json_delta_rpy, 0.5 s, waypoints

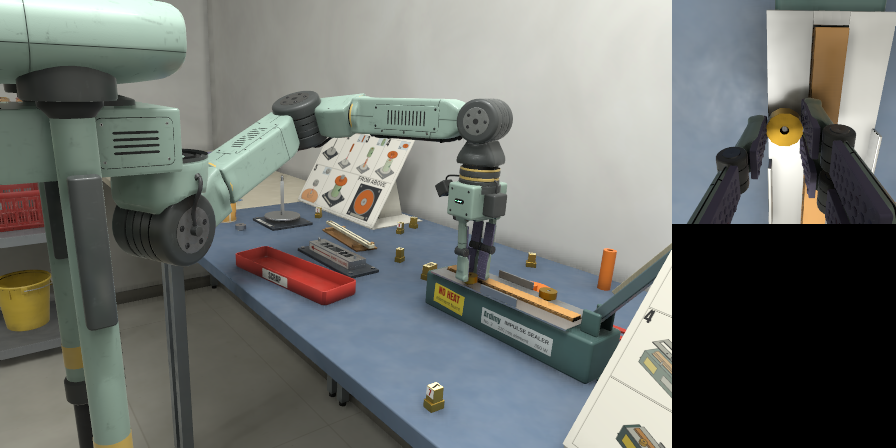R 671 -206 950, 0 0 -100, 100 0 0, 24. Base. Camera 17 -745 1246, 55 79 -27, 82 -56 2

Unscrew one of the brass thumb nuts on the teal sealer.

{"arm": {"rotation": {"roll": 0.0, "pitch": -0.5, "yaw": 0.0}, "grip": 0.33}, "base": {"forward": 0.0, "left": 0.1, "turn_left": 0.0}}
